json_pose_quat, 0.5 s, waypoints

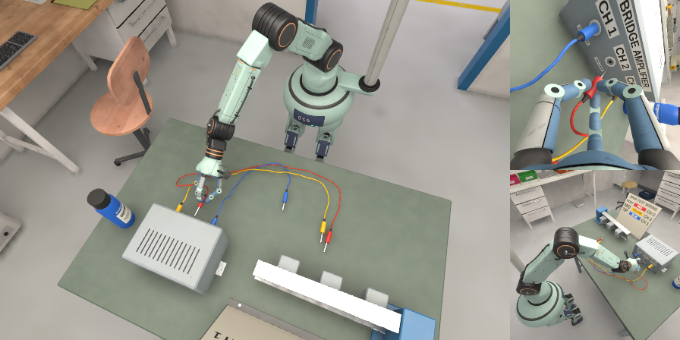R 662 -212 85, 81 0 -58, 30 -85 42, 13, tips 0 -15 147, 10 5 145, -15 9 147. Base. Camera 955 168 1005, -43 -24 -87, -38 92 -7
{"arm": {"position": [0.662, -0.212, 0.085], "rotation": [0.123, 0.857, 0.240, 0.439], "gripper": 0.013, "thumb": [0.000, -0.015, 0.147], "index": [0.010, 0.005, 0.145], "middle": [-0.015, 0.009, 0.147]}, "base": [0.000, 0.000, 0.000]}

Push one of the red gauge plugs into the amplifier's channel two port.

{"arm": {"position": [0.665, -0.211, 0.080], "rotation": [0.123, 0.856, 0.241, 0.440], "gripper": 0.000, "thumb": [0.000, -0.011, 0.145], "index": [0.010, 0.005, 0.144], "middle": [-0.012, 0.005, 0.145]}}
